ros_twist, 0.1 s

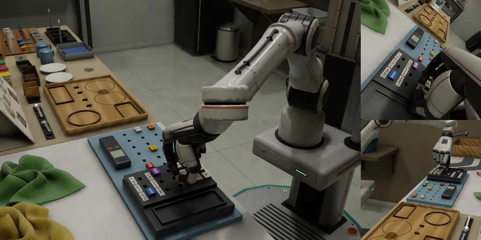R 678 75 71, 0 0 -100, -22 -98 0, 7, tips 25 46 155, 25 85 157, 9 64 89, -14 61 79, -31 60 72. Camera 1193 679 655, -57 -67 -47, -77 64 2

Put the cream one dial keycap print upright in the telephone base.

twist: {linear: {x: 0.005, y: 0.002, z: -0.015}, angular: {x: -0.01, y: 0.01, z: -0.05}}
gripper: {position: 0.000}
thumb: {thumb_x: 0.000, thumb_y: 0.000, thumb_z: 0.000}
index: {index_x: 0.000, index_y: 0.000, index_z: 0.000}
middle: {middle_x: 0.000, middle_y: 0.000, middle_z: 0.000}
ring: {ring_x: 0.000, ring_y: 0.000, ring_z: 0.000}
little: {little_x: 0.000, little_y: 0.000, little_z: 0.000}
